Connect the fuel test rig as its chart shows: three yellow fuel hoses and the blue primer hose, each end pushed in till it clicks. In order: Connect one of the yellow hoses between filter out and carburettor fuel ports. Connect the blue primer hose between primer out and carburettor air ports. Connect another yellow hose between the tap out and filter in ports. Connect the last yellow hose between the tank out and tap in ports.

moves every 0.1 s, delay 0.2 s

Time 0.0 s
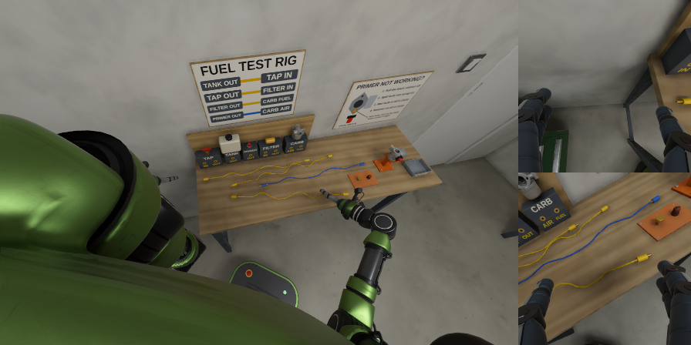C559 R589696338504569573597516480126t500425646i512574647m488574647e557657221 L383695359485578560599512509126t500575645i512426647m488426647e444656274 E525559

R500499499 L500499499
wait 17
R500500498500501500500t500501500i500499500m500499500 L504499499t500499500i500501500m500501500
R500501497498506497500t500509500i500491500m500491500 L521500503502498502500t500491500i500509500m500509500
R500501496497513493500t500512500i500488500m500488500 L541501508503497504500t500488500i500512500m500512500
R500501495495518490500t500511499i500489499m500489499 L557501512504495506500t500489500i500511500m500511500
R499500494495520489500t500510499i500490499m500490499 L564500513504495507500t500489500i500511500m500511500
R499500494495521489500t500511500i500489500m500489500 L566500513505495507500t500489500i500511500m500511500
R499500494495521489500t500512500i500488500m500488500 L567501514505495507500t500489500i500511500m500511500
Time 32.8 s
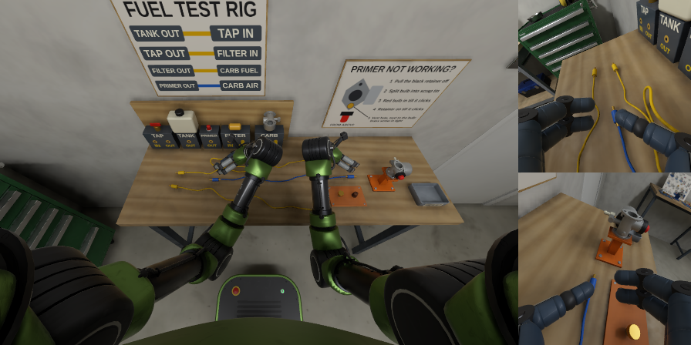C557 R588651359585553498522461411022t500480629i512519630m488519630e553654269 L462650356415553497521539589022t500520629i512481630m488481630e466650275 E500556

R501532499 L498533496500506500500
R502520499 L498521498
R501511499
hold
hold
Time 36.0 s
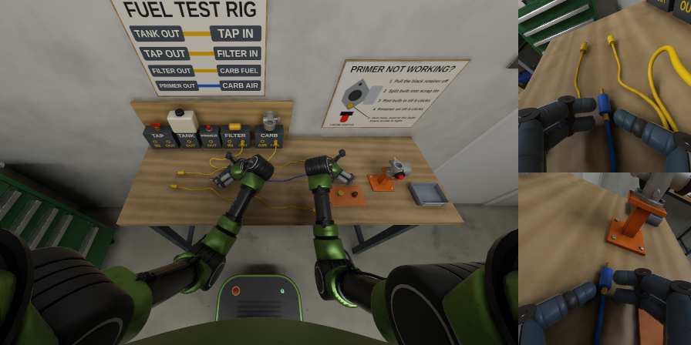C557 R595673361585552498521461410016t500483629i512516630m488517630e555656262 L457673356416553492515538591017t500518629i512484630m488484630e460653270 E500556

Rt500504500i500495500m500495500 Lt500495500i500505500m500504500
Rt500504500i500495500m500495500 Lt500495500i500505500m500504500
Rt500504501i500495500m500495500 Lt500495500i500505500m500504500
Rt500504500i500495500m500495500 Lt500495500i500505500m500504500
Rt500504500i500496500m500495500 Lt500495500i500505500m500504500
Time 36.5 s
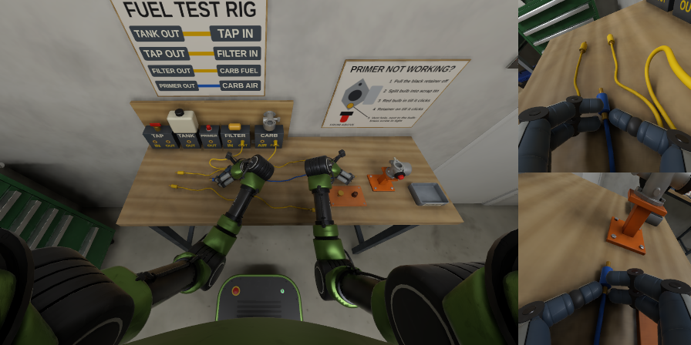C557 R595673360585552497521461410004t500489629i512510630m488511631e555656262 L457673356416554492515538591006t500513629i512491631m488489630e460653270 E500556

R500501500m500494499 Lt500495500i500505500m500505500
Rt500502499i500499499m500497498 L499501499t500499500i500502500m500500501
R500500500t500507495i500495497m500492496 L499500499t500494496i500503498m500505498
R500495500t500512492i500491495m500489494 L499495499t500489492i500507495m500509495
R499487499t500512491i500491495m500487493 L499488499t500486489i500510493m500512493
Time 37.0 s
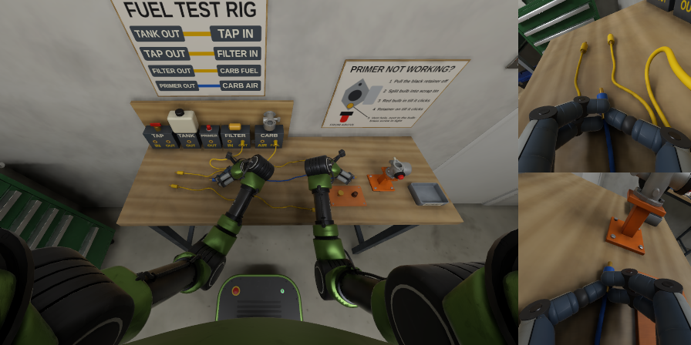C557 R595673361585552497521461411000t500493630i512505630m488510632e555656262 L457673356416553492515538591000t500509630i512497631m488492631e461653270 E500556

R497474499 L502474499t500488491i500508495
R495464499t500507495i500496497m500490494 L504465499t500491495i500504498m500509495
R495469499t500504498i500499499m500492496 L505469499t500495498i500501500m500506497
R496481499
Lt500495497m500507496
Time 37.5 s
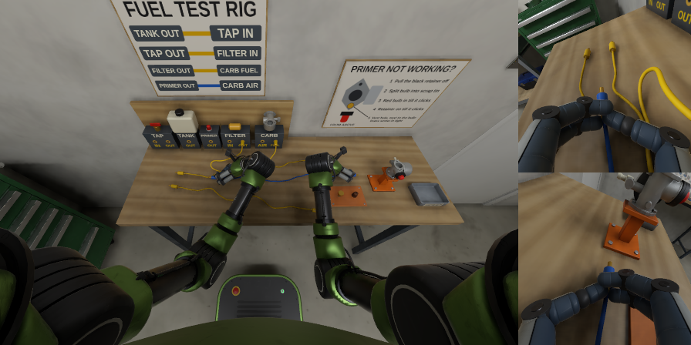C557 R595667360585552497521461411000t500495628i512501629m488510632e555656263 L457667355416553491515539591000t500506628i512500629m488492631e461652271 E500556

R499497499500500500500i500498499m500493496
hold
hold
R491491500501492501500 L498495500501508499500t500494496i500503498
R482484501501485502500 L497491502501515498500
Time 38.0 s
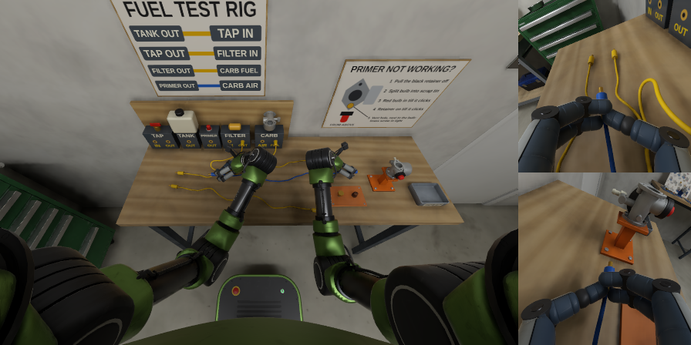C557 R594662360585552497521461411000t500495628i512502629m488510632e555655264 L458662355416553491515539591000t500506629i512499630m488492632e462651272 E500556

R474477502502479503500 L496488503502521497500
R471475502502477503500 L495487503502523497500
R470475503502476503500 L495486503502524497500
R470478503502475503500 L495486504502525497500
R467481504502475503500 L495486504502525497500
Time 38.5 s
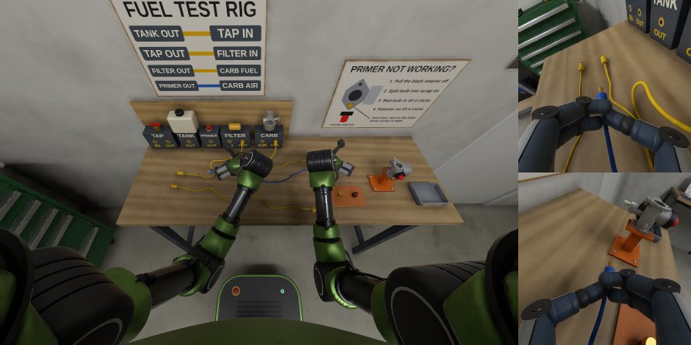C557 R587657361583555514539463416000t500495628i512502629m488510632e554656261 L457659357417555508533537587000t500506629i512499629m488492632e459654267 E500556

R464486505502475503500 L495487504502524497500
R461491506502476503500 L495486504502524497500
R459495506502476503500 L495486504502524497500
R457498506501476503500t500505497i500497499m500492496 L495487504502524497500
R456498506501475503500 L494488504502524497500
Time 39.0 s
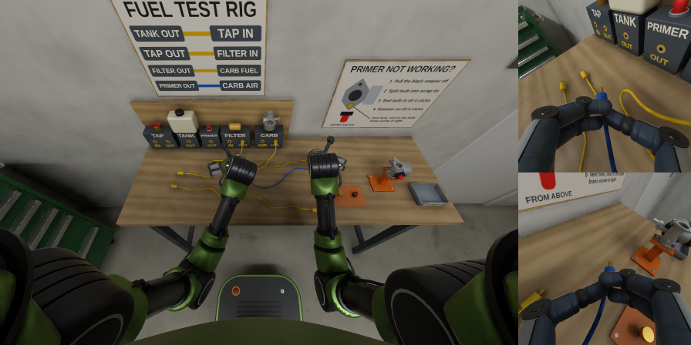C557 R574650364571557541566467433000t500495628i512502629m488510632e555657256 L456654360427558535561533572000t500506629i512499629m488492632e453656258 E500556

R456499507501475504500 L494490505502524497500
R456499507502475504500i500497498 L494492506502525497500
R456499507502475504500t500507496i500496498m500491495 L494495507503525497500
R456499507502475504500t500508495i500495497m500490494 L493497507503525497500
R457499508502475503500t500507495i500496497 L493498507502524497500
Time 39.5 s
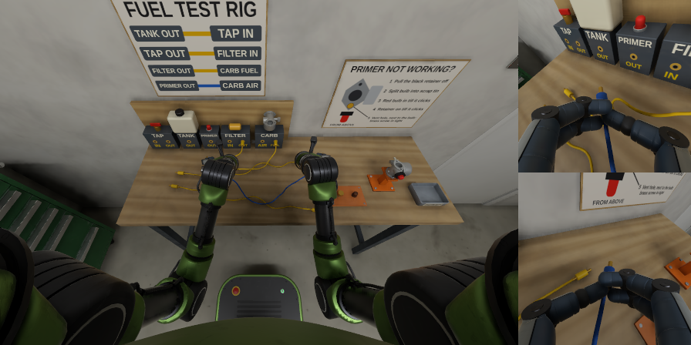C557 R556650368551559563586471458000t500495628i512502630m488510632e555657253 L454650363445560558583529548000t500506629i512499629m488492632e449657252 E500556

R457500508502476503500t500505497i500497499m500492496 L493498507502524497500
R457500508502476503500 L493499508502524497500
R456499508502475504500t500507496i500496498m500491495 L493499508502524497500
R456499508502475504500t500506497i500497498m500492496 L492499508502524497500
R456500508502475504500t500506496m500491495 L492499508502524497500
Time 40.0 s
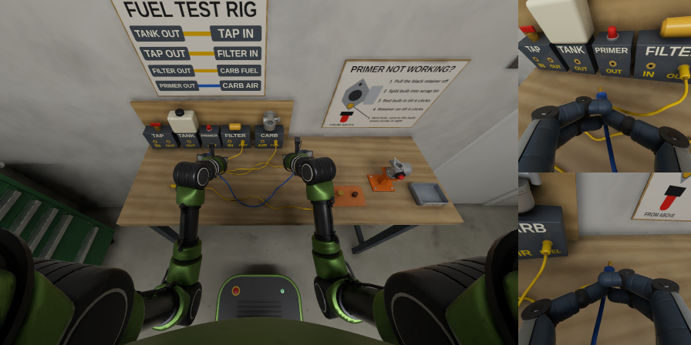C557 R538650371525559577596475488000t500495628i512502630m488510632e554657253 L452650366470559575595525519000t500506629i512499629m488492632e446658248 E500556

R455503508501477503500t500508495i500496497m500490494 L492502510502525497500
R453508509501480503500t500509493i500494496m500489493 L491506513502524497500
R451513511501486502500t500508494i500495497m500490494 L489513517502519497500
R452519512t500506496i500497498m500492495 L488520521501512498500
R459522513 L489526524
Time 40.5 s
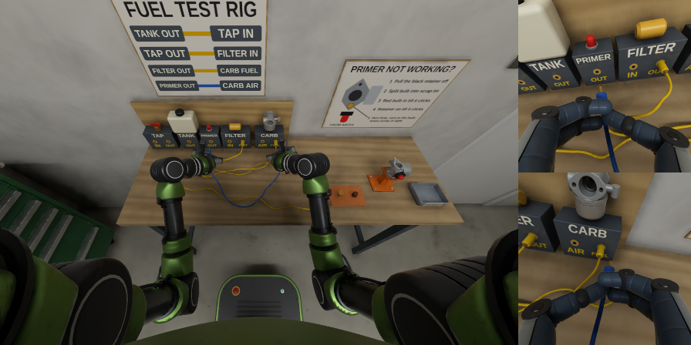C557 R520651375497557582596480518000t500495629i512501629m488510632e553657258 L450650370498558581597521487000t500506629i512499629m488492632e444657253 E500556

R468523514t500507496i500497498m500490495 L491528525
R480522513t500509494i500495497m500489494 L494526522500501500500
R489518512t500508495i500496497m500490494 L497521517t500493496m500508496
R496511508t500506496i500497498m500491495 L499512510t500494496m500507496
Rm500492495 L500506504
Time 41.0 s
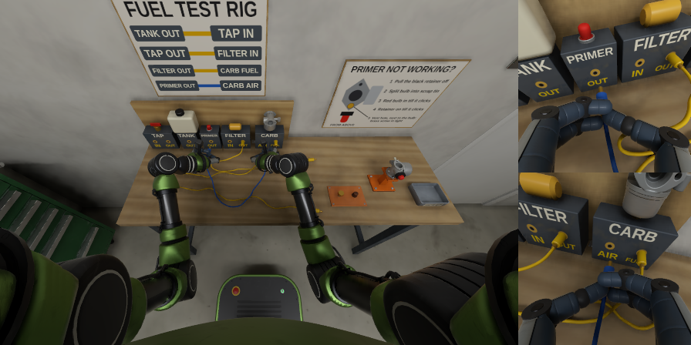C557 R504659380491557582595480525000t500495629i512501629m488510632e550656262 L446660380508557582595519477000t500506629i512499629m488492632e442656260 E500556

hold
hold
hold
hold
hold
R501500499 L502499499
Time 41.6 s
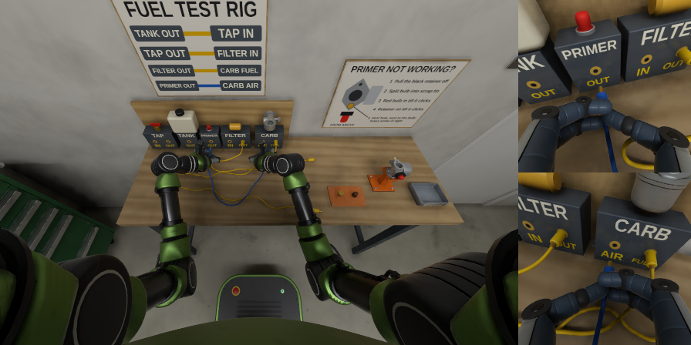C557 R503662383490557582595480525000t500495629i512501629m488510632e550655263 L446663382509557582595519477000t500506629i512499629m488492632e442656261 E500556

hold
R501500499
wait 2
R501498506502501500500 L500497506501498500500
R500497513503501500500 L500494512501497500500
R500496519505502500500 L500492518502496500500
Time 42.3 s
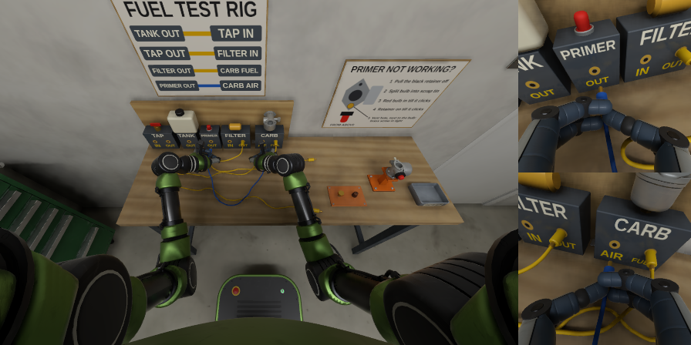C557 R503662383490557582595480525000t500495629i512501629m488510632e550655263 L446663382509557582595519477000t500506629i512499629m488492632e442656261 E500556

R500496520505502500500 L500493519502496500500
R501498517 L500496515501497500500
R501501512 L500500510
R501503508 L500502507
R501503506501500501500 L500503505
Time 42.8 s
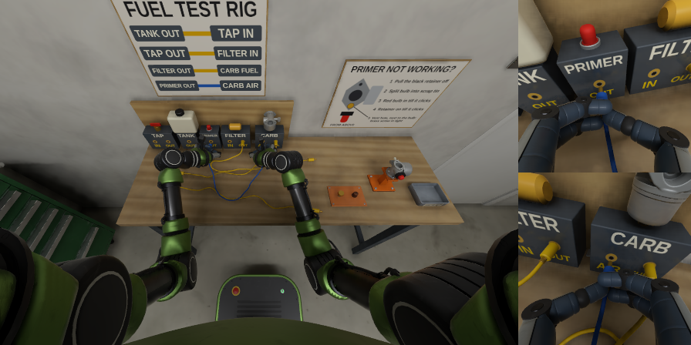C557 R503661389492553585595479522000t500495629i512501629m488510632e549654267 L446662388505556583596519481000t500506629i512499629m488492632e442655265 E500556

R501502505 L500501505
R501499506 L500500505
Rt500507496i500496498m500491495 L501498505
Rt500509495i500495497m500489494 Lt500493495i500504497m500509495
Rt500510493i500494496m500488493 Lt500491495i500505497
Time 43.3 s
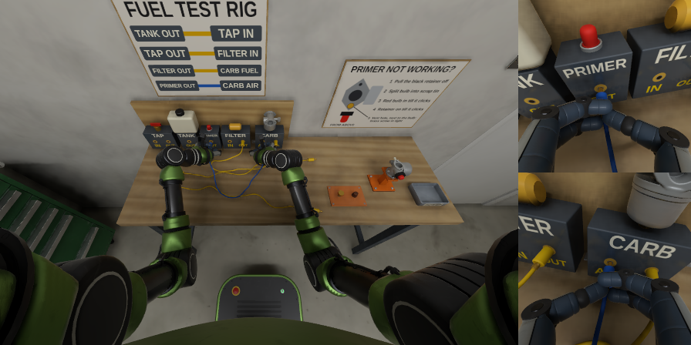C557 R503662392492552585596480522000t500495628i512501629m488510632e549654269 L446662391505556583596519482000t500506629i512499629m488491632e441654267 E500556

Rt500511492m500487492 Lt500490493i500506496m500511494
R500500502t500512491i500493495m500486492 Lt500489492i500507496m500512493
Rt500513491i500492495m500486491 Lt500487491i500507495m500513492
Li500507495
Rt500515489i500491494m500484490 L500499501t500485489i500509494m500515491
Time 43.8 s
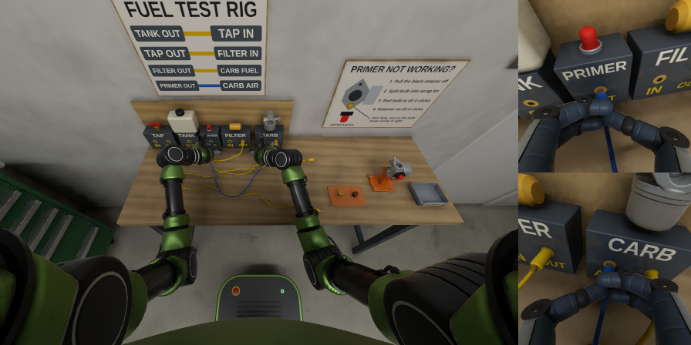C557 R503662393492552585596480521000t500495628i512500629m488510632e549654270 L446662392504556583596519482000t500506628i512500629m488492631e441654268 E500556

R500499504t500516487i500490493m500482489 L500499504t500483487i500510493m500517490
R500500507t500517487 L500499507t500483486m500517489
R500500510m500482488 L500500510
R500500512 L500500512
R501500515 L500501514
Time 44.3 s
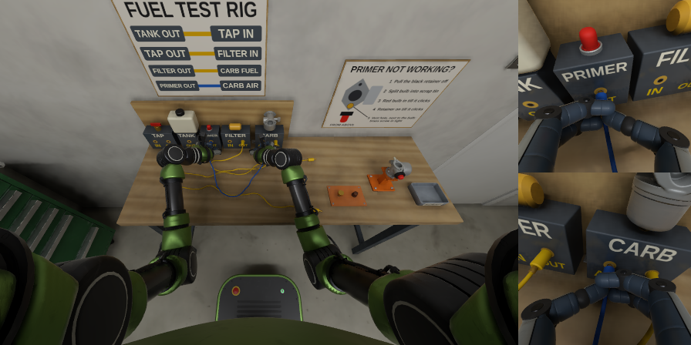C557 R503662394492552585596480521000t500496628i512499628m488510632e548654271 L446662393504556583596519482000t500506628i512502628m488491631e441654269 E500556

R501501516 L500501515t500484488
R500502514 L499501515t500485489
L499500511
R501501508 L499499507
R501500505 L499499503
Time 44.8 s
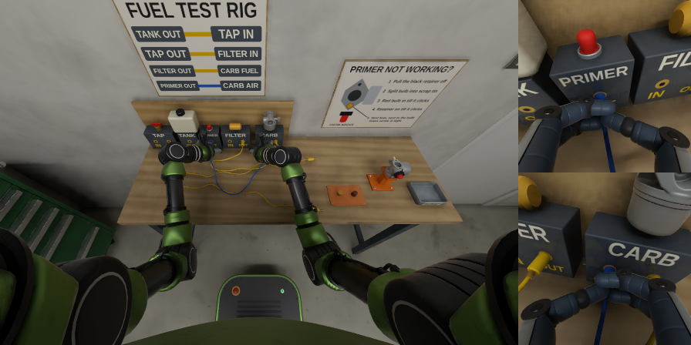C556 R503662397492552585596480522000t500496627i512499628m488511631e548653274 L446663396505556583596519481000t500505626i512502627m488491631e441654273 E500556

R501500501 L499499500
R501500498 L499498497
R501499498 L499498496
hold
hold
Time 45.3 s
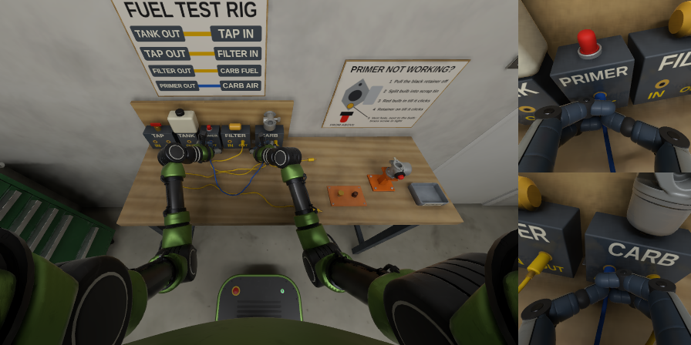C557 R503662395492552585596480521000t500496627i512499628m488511631e548653271 L446662394505556583596519482000t500505626i512502627m488491631e441654270 E500556

hold
Rt500516488m500481489
Rt500509492i500498497m500487492 Lt500491493i500502497m500511492
Rt500495499i500510501m500499497 Lt500504500i500489502m500499497
Rt500485502i500516502m500507499 Lt500514502i500484502m500490499
Rt500484503i500517503m500510500 Lt500516503i500483503m500489500
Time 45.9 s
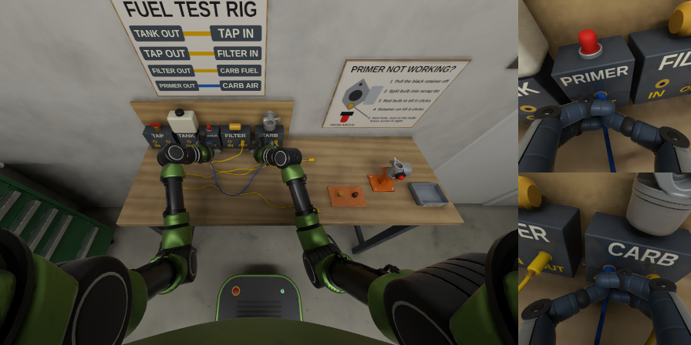C557 R503662394492552585596480521000t500496627i512500628m488510632e548653270 L446662393505556583596519482000t500505627i512501628m488492631e441654269 E500556

R500499498i500513502 Li500487502
Rt500495501m500504500 Lt500505501m500496500
Rt500499500i500503500 Lt500501500
hold
R500498497 L500497497
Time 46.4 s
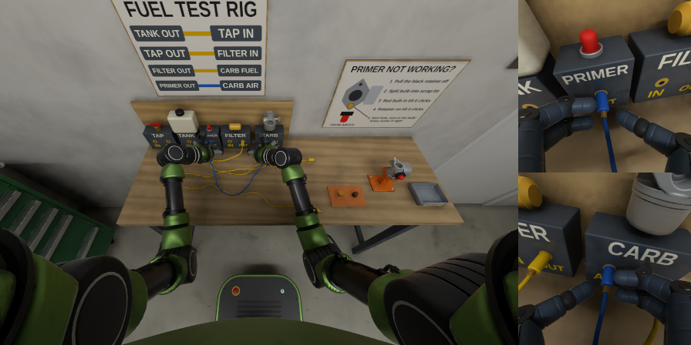C557 R503662394492552585596480521022t500480630i512519631m488519631e548653270 L446662393504556583596519482022t500521630i512482631m488481631e441654269 E500556

R501495494 L500494494
R501491490 L500489489
R502487486 L499486484500499500500
R507484480500504499500 L497483480500494501500
R512483475499508499500 L495484476499488502500
R519483470499514498500 L493484474499482503500
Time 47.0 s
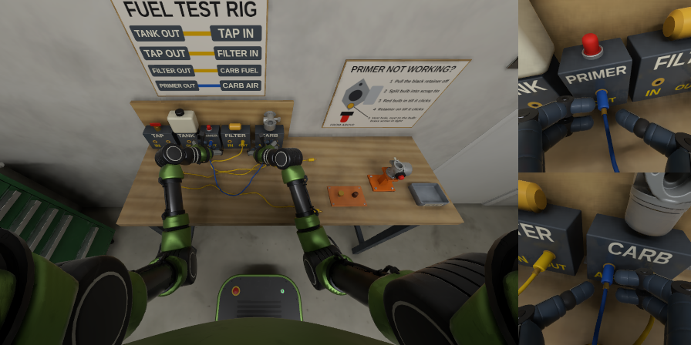C557 R503660392492552585596480522022t500480630i512519631m488519631e549654269 L446660390504556583596519482022t500521629i512481631m488481630e441654267 E500556

R524484468498518498500 L491485473498479503500
R527487470498521497500 L490487474498477503500
R528490475498522497500 L489490477498476503500
R526494483498523497500 L490493482499475503500
R524497490498523497500 L491496486499475503500
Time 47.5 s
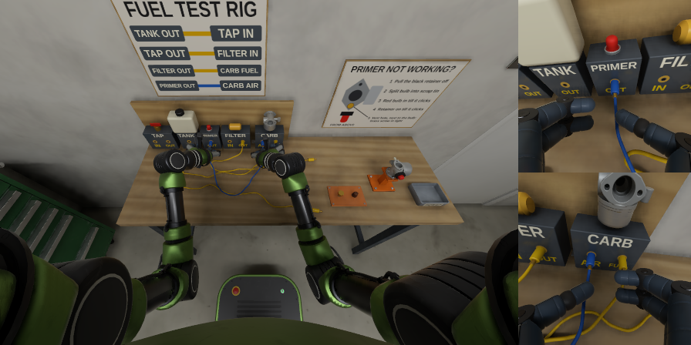C557 R511654381508553584597478505022t500480630i512519631m488519631e550656261 L442654381484558580597522503022t500521629i512481631m488481630e444656259 E500556

R523499495498524497500 L493498490499475503500
R522500498498523497500 L493500492498475504500
R522501498498523497500 L494501493498476504500
R521501499498523498500 L493502494498476504500
R522501499498523498500 L493502494498476503500
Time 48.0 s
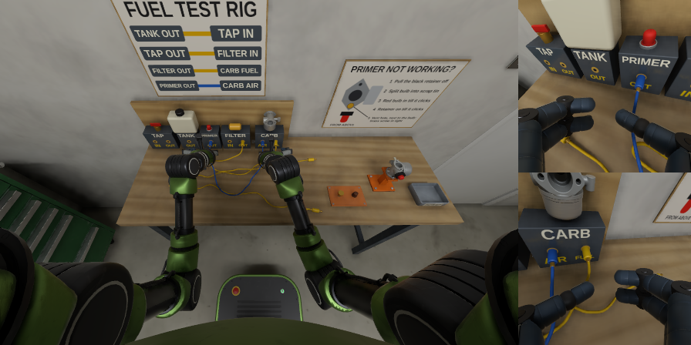C557 R521653377535555576593473476022t500480630i512519631m488519631e549656260 L438653375456558569590527535022t500521629i512481631m488481630e446657255 E500556

R521501499498523497500 L493501494498475503500
R522502499498523497500 L494501495498475503500
R522502499498523497500 L493502494499475503500
R523502500498523497500 L492504493499475504500
R523504501497523497500 L491507491498476504500
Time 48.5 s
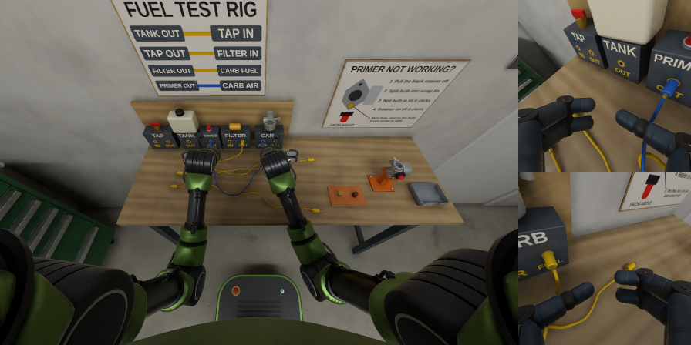C557 R530654377559555559580469449022t500480630i512519631m488519631e546655264 L434654373434558548572532561022t500521629i512481631m488481630e448656259 E500556

R525508503497523497500 L490511489498476504500
R527513505498523497500 L489515487498476503500
R529518507498523497500 L488518486498475503500
R529521508498522497500 L488518486499476503500
R526522508498518498500 L489518488499481503500
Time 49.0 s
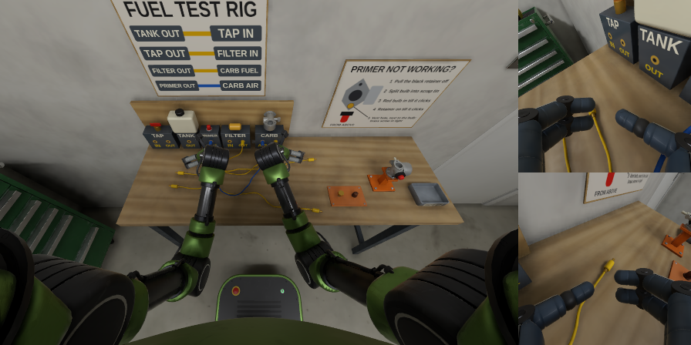C557 R540657377576554536560464428022t500480630i512519631m488519631e543652272 L430657369419555522547537580022t500521629i512481631m488481630e451655265 E500556

R521519506499512499500 L490516490499486502500
R513513504 L493511493
R507506501500503500500
hold
R501500499
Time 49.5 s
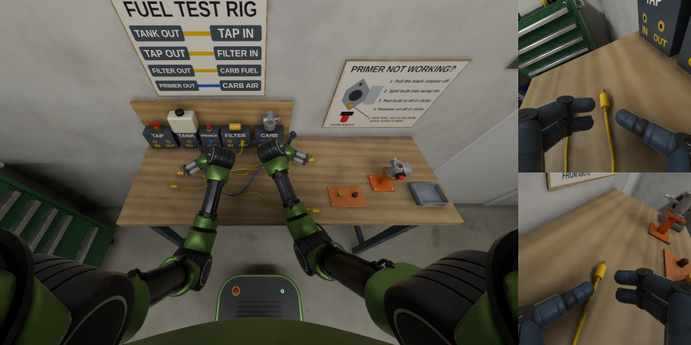C557 R550665380583553516541461417022t500480630i512519631m488519631e542650278 L426664364415552500524539589022t500521629i512481631m488481630e451654267 E500556

hold
hold
R506506502500505500500 L493506499500501500500
R511512505500510500500 L487512498500503500500
R514516507500511500500 L483517497
R513516507500508499500 L484517497500503500500
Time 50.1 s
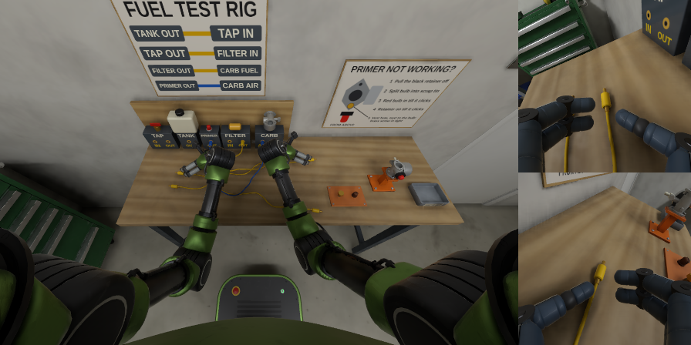C557 R551666380584553515539461417022t500480630i512519631m488519631e542650279 L425665364415552499524539589022t500521629i512481631m488481630e451654267 E500556

R511515504 L488515498
R509513502 L491513499
hold
R503505499
L499502499
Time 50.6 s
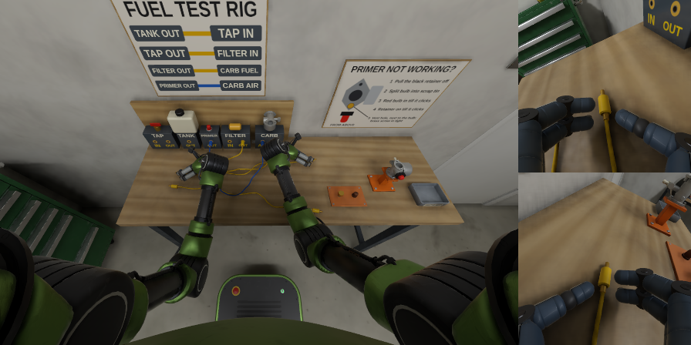C557 R556672382585552506530461413022t500480630i512519631m488519631e542648283 L419672363415552502526540588022t500521629i512481631m488481630e449655263 E500556

hold
Lt500500501
Rt500498501
Rt500502501i500496500m500496500 Lt500497501i500504500m500504500
Rt500503501i500495500m500495500 L500502498t500496501i500505500m500505500
R501503498t500504501i500495500m500495500 Lt500496500i500505500m500505500
Rt500504501i500495500m500495500 L500502498t500496500i500505500m500505500
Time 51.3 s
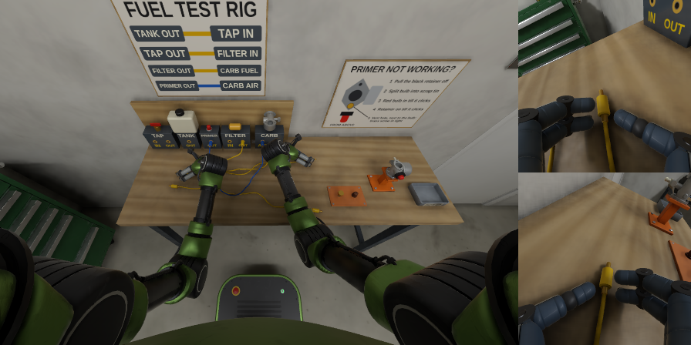C557 R556673383585552506530461413020t500481628i512518631m488518631e542648283 L418673364415553503527539588020t500518629i512482631m488482630e449656263 E500556

Rt500504501i500495500m500495500 Lt500496500i500505500m500505500
Rt500504501i500495500m500495500 L500501499t500496501i500505500m500505500
Rt500504501i500495500m500495500 Lt500496501i500505500m500505500
Rt500505500i500495500m500495500 Lt500496500i500505500m500505500
Rt500505500i500495500m500495500 Lt500495500i500505500m500505500
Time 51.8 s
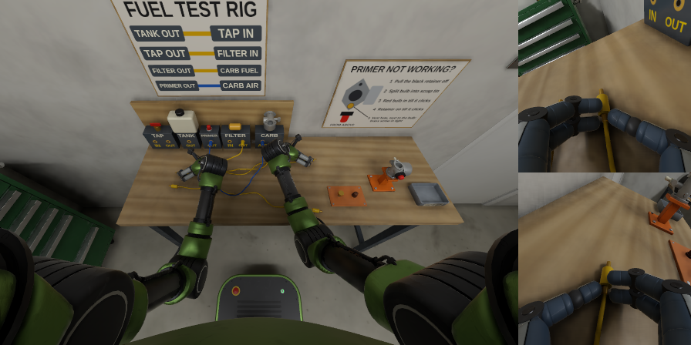C557 R556673383585552506530461413006t500488629i512511631m488512631e542648283 L418673363415553502527539588005t500512629i512490631m488488631e449656263 E500556

Rm500494500 Lm500506500
Rt500503499i500498499m500497499 Lt500499500i500501500m500501499
Rt500508495i500495497m500492496 L500501500t500495497i500504498m500506497
R501500500t500512490i500491494m500488493 L500500500t500490493i500508496m500510495
R501495500t500513490i500491494m500487493 L501494499t500487490i500510494m500513493
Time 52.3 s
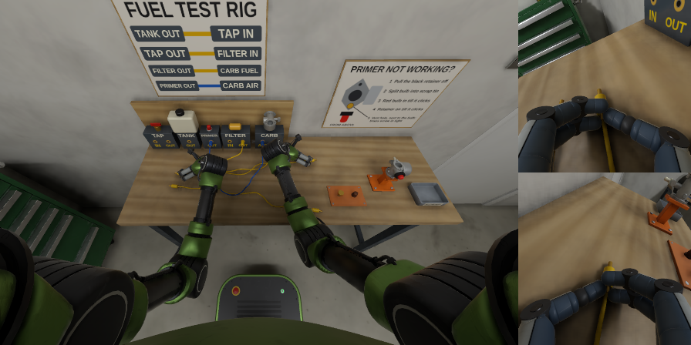C557 R556673383585552506530461413000t500493630i512505631m488510632e542648284 L418673364415552502527539588000t500507630i512495631m488490632e449656264 E500556

R500488499t500511492 L501487499
R497474499i500494496 L503474499t500491493i500506496m500512493
R495464498t500507495i500496498m500489494 L505464498t500494496i500503498m500509495
R495469498t500504498i500499500m500492497 L505469498t500496498i500501499m500508496
R497481498
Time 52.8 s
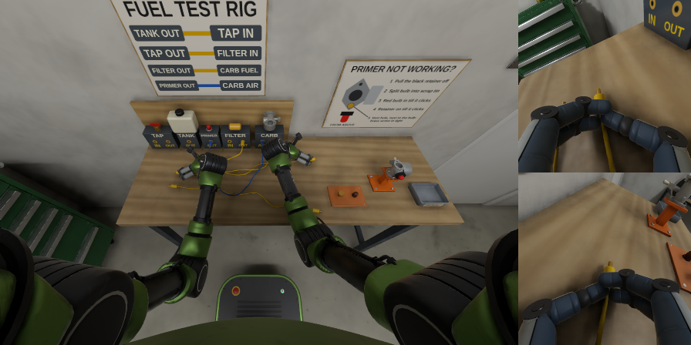C557 R556670382585552506530461413000t500496628i512502628m488511632e542648283 L419670363415553502527540588000t500504628i512499629m488490632e449655263 E500556

Rm500492496
hold
hold
hold
R491491498501493501500 L498495499501507499500t500495497
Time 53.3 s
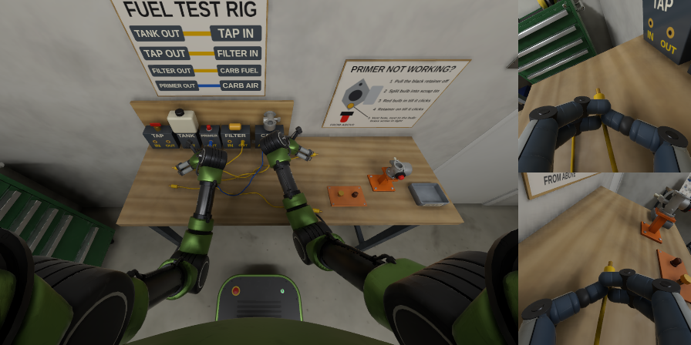C557 R555663382585552506530461413000t500495629i512502629m488510632e541647284 L420662363415553502527539588000t500505628i512498629m488490632e450655266 E500556

R482483497501485503500 L495490500501515498500
R474476495501479504500 L493486501501521497500
R471474494501476504500 L492485501502523497500
R469475495502475503500 L492485502502524497500
R468478496502475503500t500506496i500497498 L492485502502524497500
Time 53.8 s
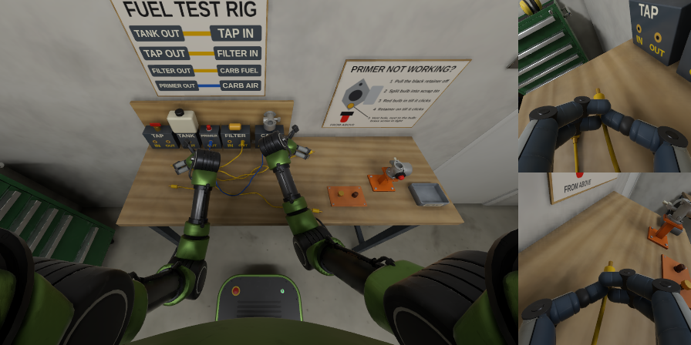C557 R549658382582555519544462418000t500495629i512502629m488510632e541648281 L418660364417554515541538583000t500505628i512498629m488490632e448656262 E500556

R465482496502475503500 L492484502502525497500
R462487496502475504500 L492485502502524497500i500503498
R458491495502475504500 L492484502502524496500
R456495495502475504500 L492485502502524496500
R455497495502475504500 L492486502502525496500
